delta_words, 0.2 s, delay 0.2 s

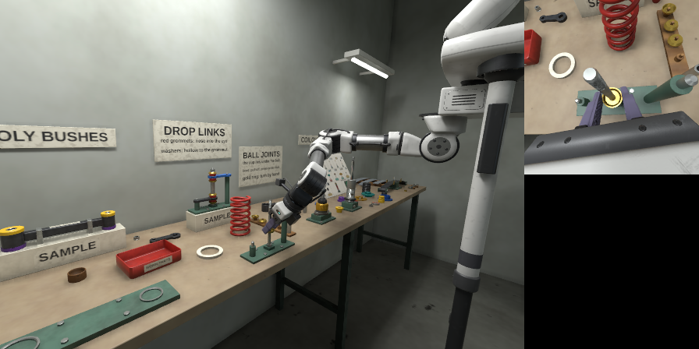R 33 297 773, -50 77 39, 61 -1 79, 33. Base. Camera 1119, 0 15 99, 100 -2 0

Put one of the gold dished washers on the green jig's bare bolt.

R down 41 tipaway 0 close 33 B500500500
